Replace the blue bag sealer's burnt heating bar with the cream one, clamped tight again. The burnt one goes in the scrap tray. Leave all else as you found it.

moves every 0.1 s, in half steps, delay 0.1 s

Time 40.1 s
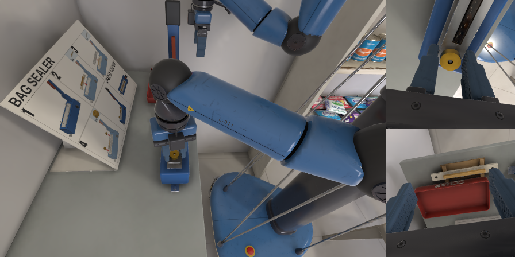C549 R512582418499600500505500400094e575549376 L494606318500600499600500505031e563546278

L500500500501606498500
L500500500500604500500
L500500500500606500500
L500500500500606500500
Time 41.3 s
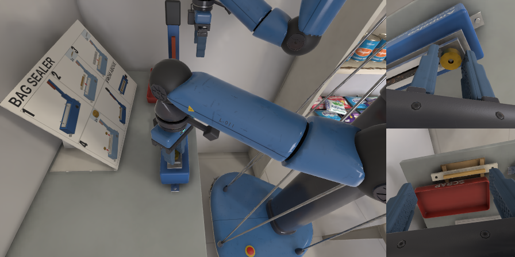C549 R512582418499600500505500400094e575549376 L494606318500600500435500424031e563546278

L500498500500604500500
L500500500500604500500
L500500500500606500500
L500500500500606500500
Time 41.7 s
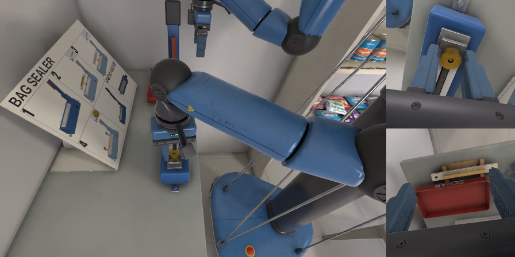C549 R512582418499600500505500400094e575549376 L494606318500600500400500493031e563546278

L500500500500606500500
L500500500500606500500
L500498500500604500500
L500498500500604500500
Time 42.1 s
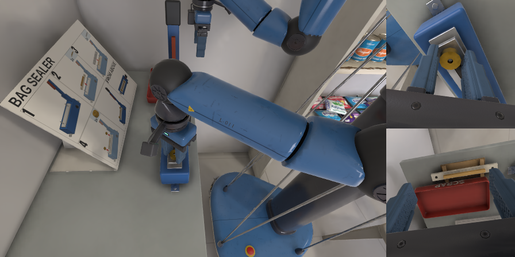C549 R512582418499600500505500400094e575549376 L494606318500600500427500568031e563546278

L500500500500606500500
L500500500500606500500
L500500500500598500500
L500498500500562500500
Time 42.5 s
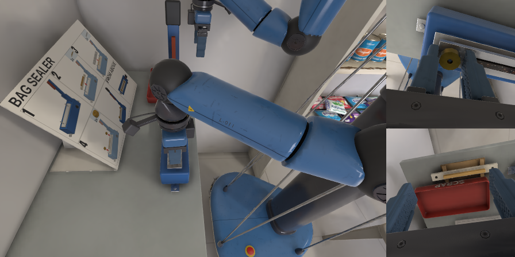C549 R512582418499600500505500400094e575549376 L494606318500600500507500600031e563546278

hold
hold
L501500498500500500468
hold
hold
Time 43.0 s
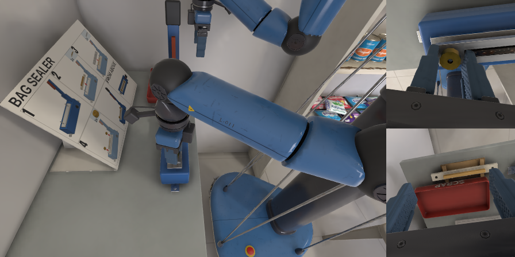C549 R512582418499600500505500400094e575549376 L494606318500600500525500597031e563546278

hold
hold
hold
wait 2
L500500500500454500500
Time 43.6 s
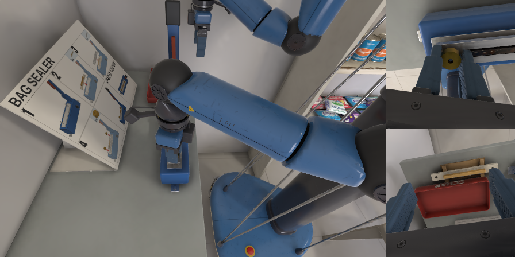C549 R512582418499600500505500400094e575549376 L494606318500600500525500597024e563546278

L500500500500410500500
L500500500500396500500
L500500500500396500500
L500500500500394500500
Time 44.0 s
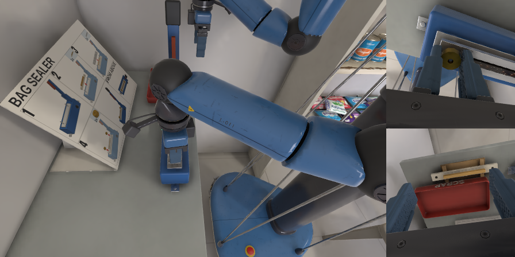C549 R512582418499600500505500400094e575549376 L494606318500600500463500593024e563546278

L500500500500394500500
L500500500500394500500
L500500500500394500500
L500500500500394500500
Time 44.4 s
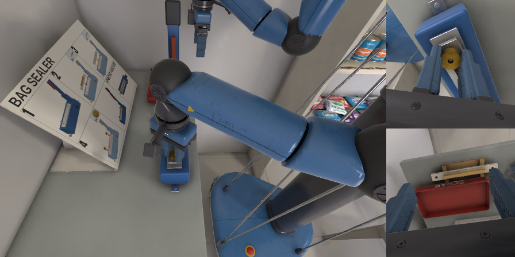C549 R512582418499600500505500400094e575549376 L494606318500600500407500537024e563546278

L500500500500394500500
L500500500500396500500
L500500500500396500500
L500500500500394500500
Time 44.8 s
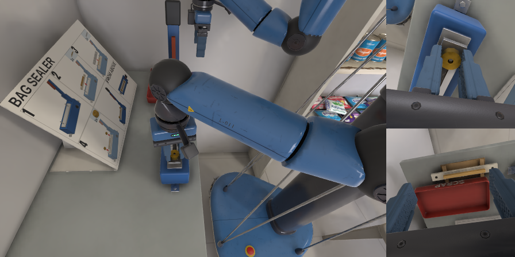C549 R512582418499600500505500400094e575549376 L494606318500600500405500468024e563546278

L500500500500394500500
L500500500500396500500
L500500500498394499500
L500500500498394499500
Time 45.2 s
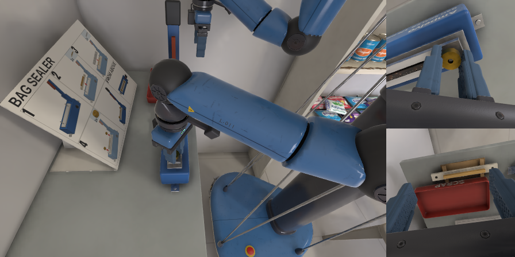C549 R512582418499600500505500400094e575549376 L494606318500600500467500406024e563546278

L500500500499394502500
L500500500499394502500
L500500500500396500500
L500500500500396500500
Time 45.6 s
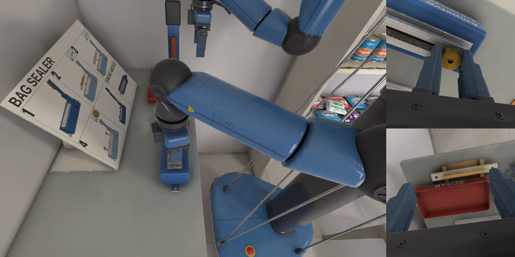C549 R512582418499600500505500400094e575549376 L494606318500600500536500407024e563546278

L500500500498394499500
L500500500498394499500
L500500500500394500500
L500498500500394500500
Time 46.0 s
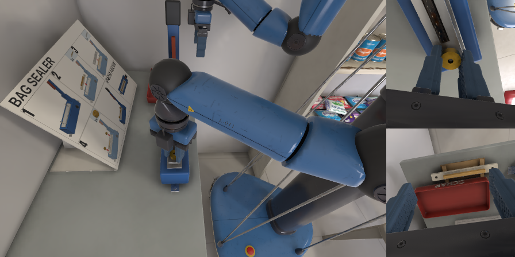C549 R512582418499600500505500400094e575549376 L494606318500600500592500461024e563546278

L500498500498394499500
L500498500498394499500
L500498500500402500514
L500498500500440500507
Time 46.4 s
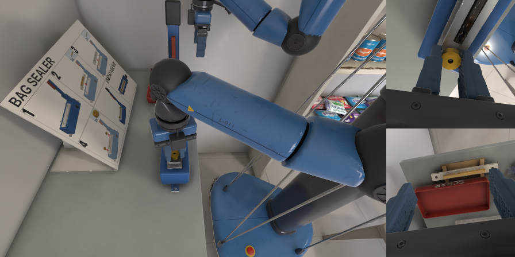C549 R512582418499600500505500400094e575549376 L494606318500600500592500540024e563546278

L500498500500480500500
hold
L502500501
hold
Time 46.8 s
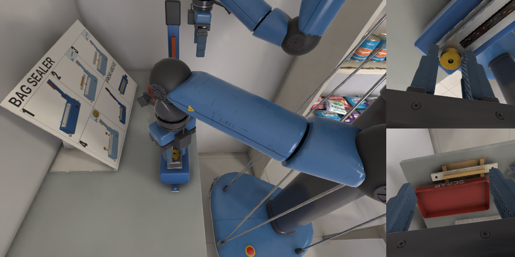C549 R512582418499600500505500400094e575549376 L494606318500600500578500563031e563546278

L500500500500508500500
L500500500500544500500
L500500500500584500500
L500500500500602500500
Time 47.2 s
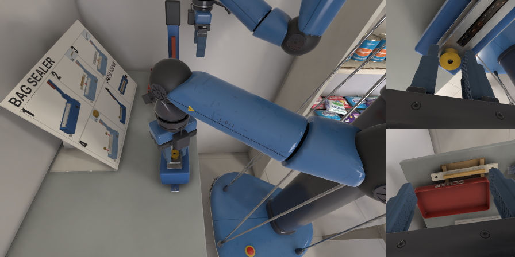C549 R512582418499600500505500400094e575549376 L494606318500600500590500543031e563546278

L500500500500604500500
L500500500500606500500
L500498500500606500500
L500498500500606500500
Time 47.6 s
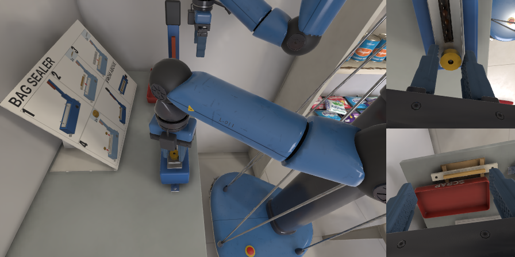C549 R512582418499600500505500400094e575549376 L494606318500600500590500456031e563546278

L501500498500606500500
L501500498500606500500
L500500500500604500500
L500500500500604500500
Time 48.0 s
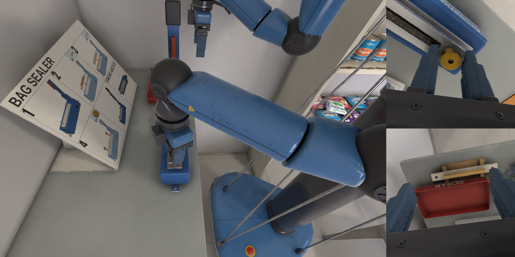C549 R512582418499600500505500400094e575549376 L494606318500600500530500405031e563546278

L500500500500604500500
L500500500500606500500
L500500500498606499500
L500500500498606499500
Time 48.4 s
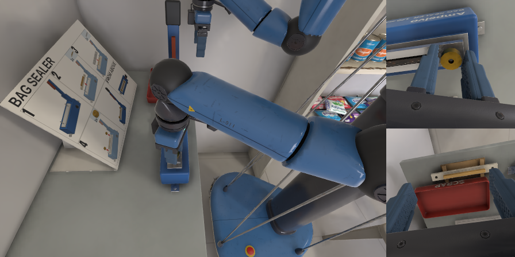C549 R512582418499600500505500400094e575549376 L494606318500600500461500408031e563546278

L500500500500606500500
L500500500501604498500
L500498500500604500500
L500498500500604500500
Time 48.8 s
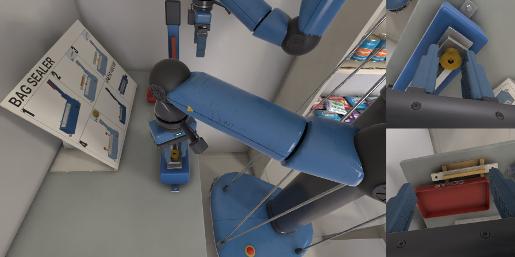C549 R512582418499600500505500400094e575549376 L494606318501600500407500464031e563546278

L501500498500606500500
L500500500500606500500
L500500500500606500500
L500500500500606500500
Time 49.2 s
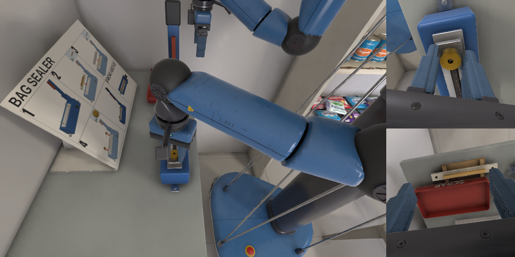C549 R512582418499600500505500400094e575549376 L494606318500600500414500552031e563546278

L500500500500606500500
L500500500501604498500
L500500500501604498500
L500500500500606500500
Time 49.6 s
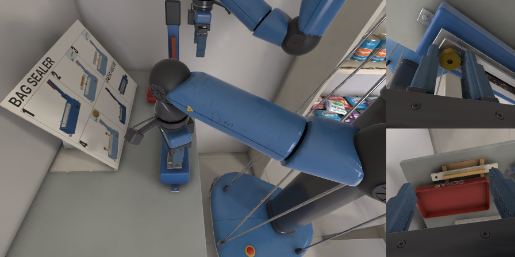C549 R512582418499600500505500400094e575549376 L494606318501600500468500595031e563546278

L500500500502598501500
L503498500500560500500
L501498498500522500500
hold
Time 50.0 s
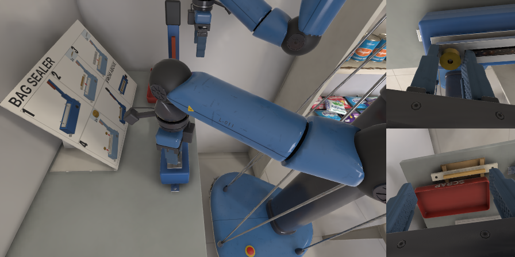C549 R512582418499600500505500400094e575549376 L494606318500600500525500597031e563546278

L500500500500498500468
hold
hold
hold
hold
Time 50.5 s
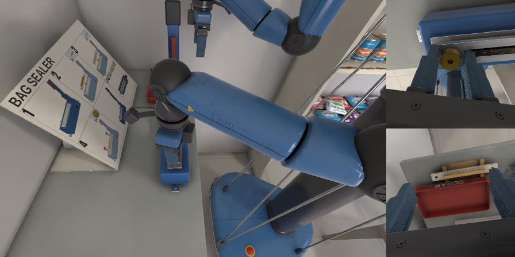C549 R512582418499600500505500400094e575549376 L494606318500600500525500597031e563546278

hold
hold
hold
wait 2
L500500500500456500500
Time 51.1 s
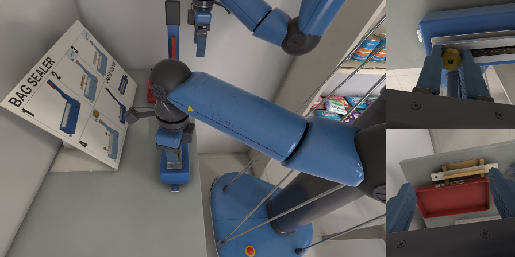C549 R512582418499600500505500400094e575549376 L494606318500600500524500597024e563546278

L500500500500412500500
L500500500500396500500
L500500500500394500500
L500500500500394500500
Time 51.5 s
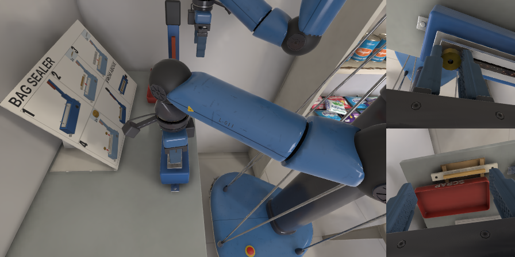C549 R512582418499600500505500400094e575549376 L494606318501600500472500596024e563546278

L500500500499396502500
L500500500499394502500
L500500500500394500500
L500500500500394500500
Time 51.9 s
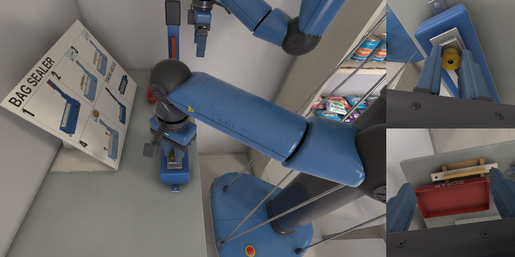C549 R512582418499600500505500400094e575549376 L494606318500600500411500546024e563546278

L500500500500396500500
L500500500500396500500
L500498500500394500500
L500498500500394500500
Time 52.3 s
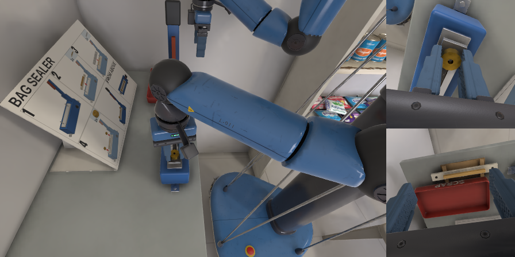C549 R512582418499600500505500400094e575549376 L494606318500600500409500459024e563546278

L500498500500394500500
L500498500500394500500
L500498500498394499500
L500498500498394499500
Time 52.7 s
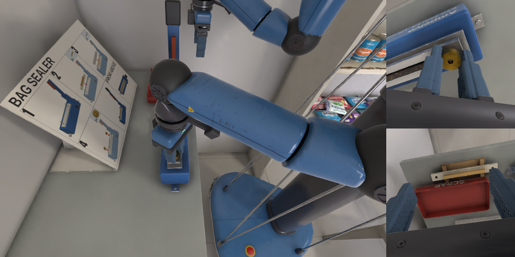C549 R512582418499600500505500400094e575549376 L494606318500600500458500409024e563546278

L500498500500396500500
L500498500499396502500
L500498500499394502500
L500498500500394500500
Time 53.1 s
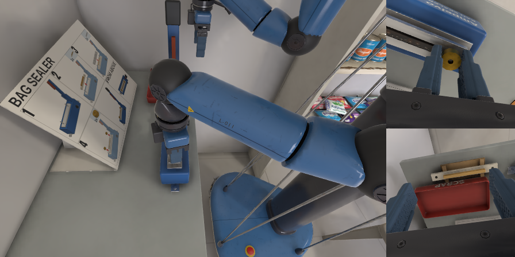C549 R512582418499600500505500400094e575549376 L494606318500600500536500407024e563546278

L500498500500394500500
L500498500500394500500
L500498500500394500500
L500498500498396499500
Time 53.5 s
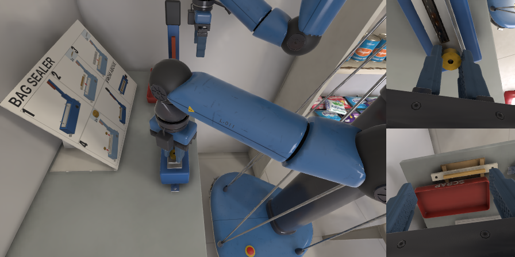C549 R512582418499600500505500400094e575549376 L494606318500600500592500462024e563546278

L500498500498396499500
L500498500500394500500
L500498500500402500515
L500498500500438500508
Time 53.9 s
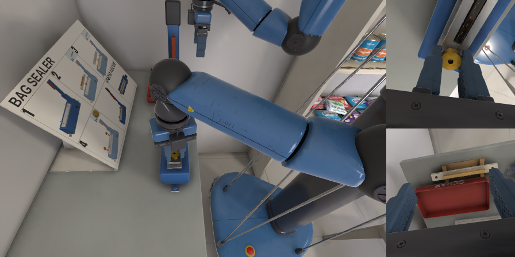C549 R512582418499600500505500400094e575549376 L494606318500600500588500548024e563546278

hold
hold
hold
hold
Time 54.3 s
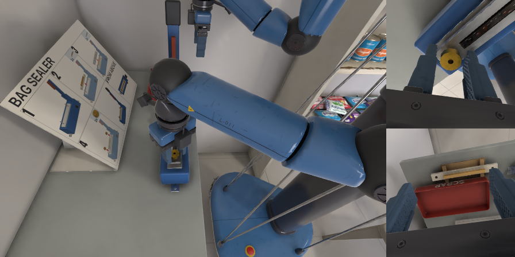C549 R512582418499600500505500400094e575549376 L494606318500600500578500563032e563546278

L502500501500508500500
L502500501500544500500
L500500500500584500500
L500500500500602500500
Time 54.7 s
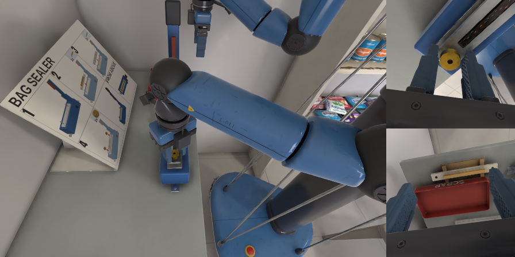C549 R512582418499600500505500400094e575549376 L494606318500600500590500543032e563546278

L500500500500606500500
L500500500500606500500
L500500500500604500500
L500500500500604500500
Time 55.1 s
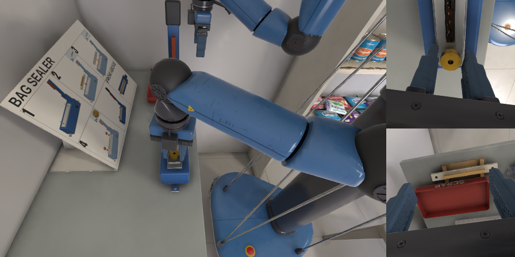C549 R512582418499600500505500400094e575549376 L494606318500600500597500474032e563546278

L501500498500606500500
L501500498500606500500
L500500500500606500500
L500500500500606500500
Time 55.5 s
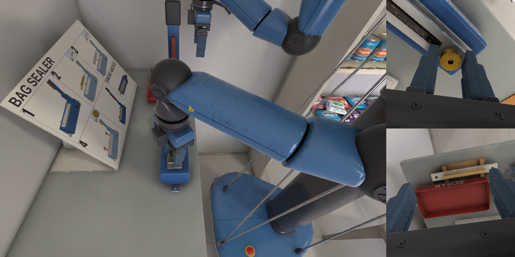C549 R512582418499600500505500400094e575549376 L494606318500600500540500408032e563546278

L500498500500606500500
L500498500500604500500
L500500500500604500500
L500500500500606500500
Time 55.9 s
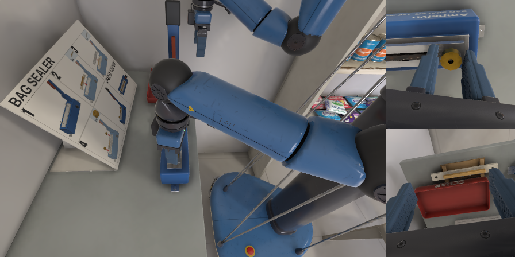C549 R512582418499600500505500400094e575549376 L494606318500600500471500404032e563546278

L500500500500606500500
L500500500500606500500
L500500500500606500500
L500500500500604500500
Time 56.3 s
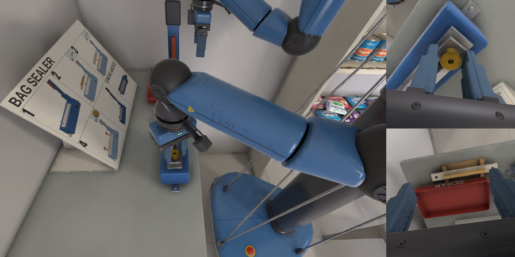C549 R512582418499600500505500400094e575549376 L494606318500600500411500455032e563546278

L500500500500604500500
L500498500500606500500
L500498500500606500500
L500500500500606500500
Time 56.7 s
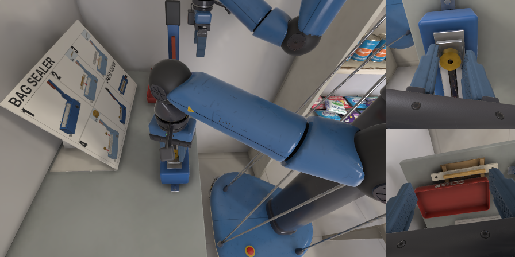C549 R512582418499600500505500400094e575549376 L494606318500600500410500543032e563546278

L501500498500604500500
L500500500500604500500
L500500500500606500500
L500500500500606500500
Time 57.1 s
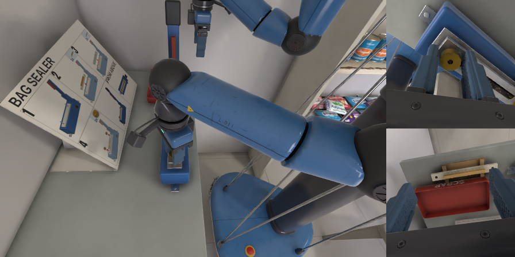C549 R512582418499600500505500400094e575549376 L494606318501600500468501595032e563546278

L500500500500598500500
L502500501500560500500
hold
hold
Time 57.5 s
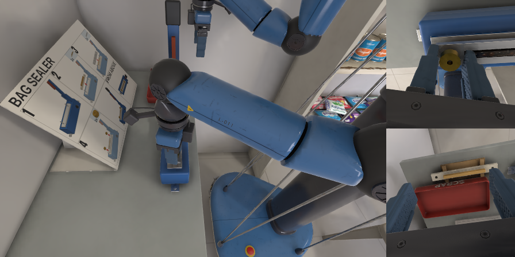C549 R512582418499600500505500400094e575549376 L494606318500600499524501597032e563546278

L501498498502500501468
hold
L500500500
hold
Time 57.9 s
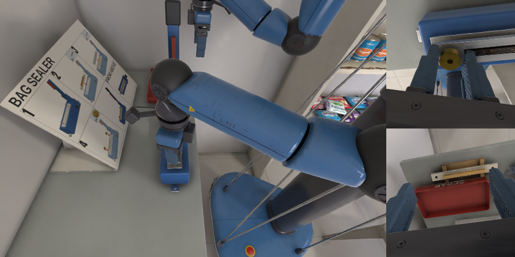C549 R512582418499600500505500400094e575549376 L494606318500600500525500597031e563546278

hold
hold
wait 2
L500500500500456500500
L500500500500410500500
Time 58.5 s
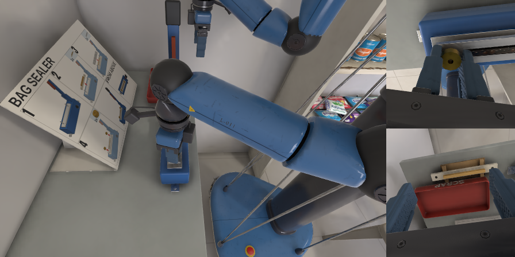C549 R512582418499600500505500400094e575549376 L494606318500600500520500598024e563546278

L499500502500396500500
L499500502500394500500
L500500500500394500500
L500500500500396500500
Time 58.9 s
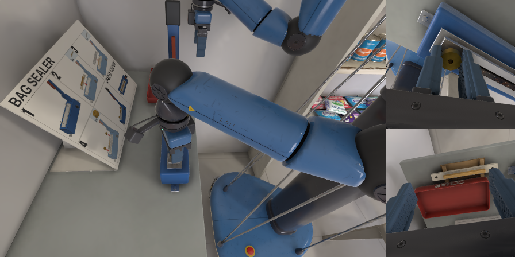C549 R512582418499600500505500400094e575549376 L494606318500600500453500588024e563546278

L500500500500396500500
L500500500500394500500
L500500500500394500500
L500500500500394500500
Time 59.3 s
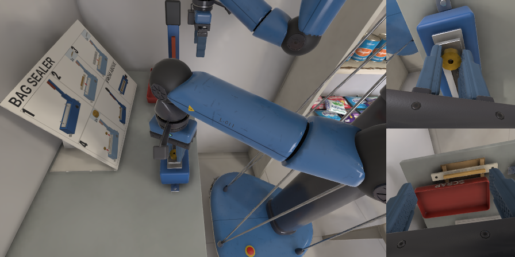C549 R512582418499600500505500400094e575549376 L494606318500600500402500518024e563546278

L500500500500394500500
L500500500500394500500
L500500500500394500500
L500500500500396500500
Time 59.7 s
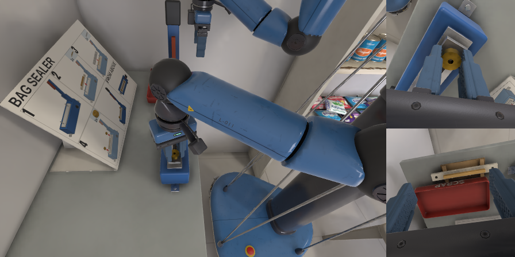C549 R512582418499600500505500400094e575549376 L494606318500600500414500450024e563546278

L500500500500396500500
L500500500500394500500
L502500501500394500500
L502500501500394500500
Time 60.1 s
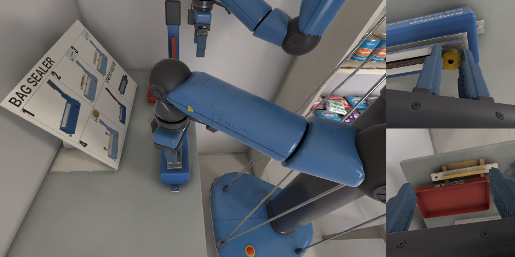C549 R512582418499600500505500400094e575549376 L494606318500600500476500403024e563546278

L502500501500394500500
L502500501500394500500
L502500501498394499500
L502500501498396499500
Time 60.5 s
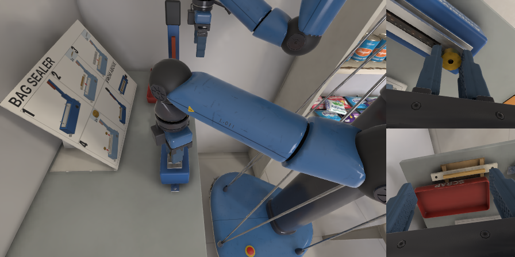C549 R512582418499600500505500400094e575549376 L494606318500600500554500416024e563546278

L502500501500394500500
L502500501500394500500
L502500501500394500500
L502500501500396500500
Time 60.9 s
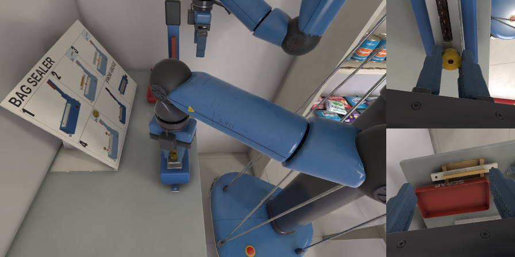C549 R512582418499600500505500400094e575549376 L494606318500600500598500481024e563546278

L500500503500396500500
L500500503500402500514
L499500502500438500508
hold
